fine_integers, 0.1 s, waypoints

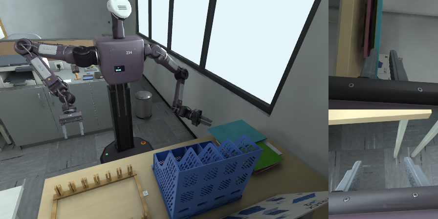R 325 -362 96, 64 -4 -77, -6 -100 0, 70. L 523 435 67, 90 43 0, 0 0 100, 20. Base. Camera 1183 -281 728, -74 41 -53, 46 89 4
32539,-36218,9597,29307,-799,10644,6973,52324,43502,6655,9689,15248,15296,2049,0,0,0

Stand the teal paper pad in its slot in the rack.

32539,-36198,9651,29269,-763,10838,6973,52495,43547,5601,9697,15256,15293,2049,-49,-48,-2
